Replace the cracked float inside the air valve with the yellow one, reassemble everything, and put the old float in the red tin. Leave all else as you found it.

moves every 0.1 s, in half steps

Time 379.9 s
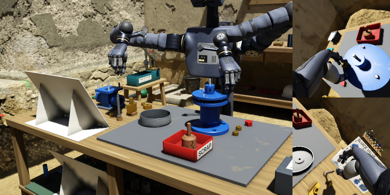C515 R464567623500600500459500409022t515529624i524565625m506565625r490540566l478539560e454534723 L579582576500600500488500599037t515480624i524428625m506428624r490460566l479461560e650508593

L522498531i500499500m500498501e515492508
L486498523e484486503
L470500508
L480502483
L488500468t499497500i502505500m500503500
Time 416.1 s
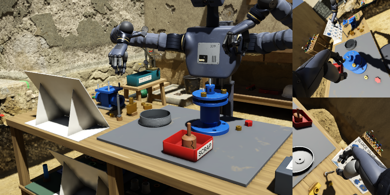C515 R464567623500600500459500409022t515529624i524565625m506565625r490540566l478539560e454534723 L587545569500600499598500480034t515477625i524429626m506429625r490460566l478461559e673532593

L525600504501434499500e578536543
L507612499501434499500
L500614500500434500500
L499614501500436500500
L501612501500438500500
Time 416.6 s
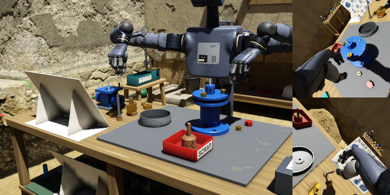C515 R464567623500600500459500409022t515529624i524565625m506565625r490540566l478539560e454534723 L590574569501600500591499541034t515477625i524429626m506429625r490460566l478461559e687541601

L500612500500440500500
L499612499499444501500
L499610499499448501500e487518488
L500608500500450500500
L500590500500454500500
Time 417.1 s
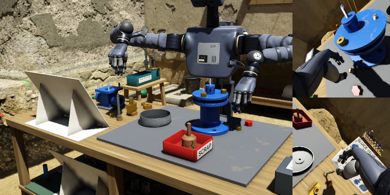C515 R464567623500600500459500409022t515529624i524565625m506565625r490540566l478539560e454534723 L590605569500600500559499580034t515477625i524429626m506429625r490460566l478461559e685547599

L500568500499458501500
L499538499499474501500
hold
L501500499
hold
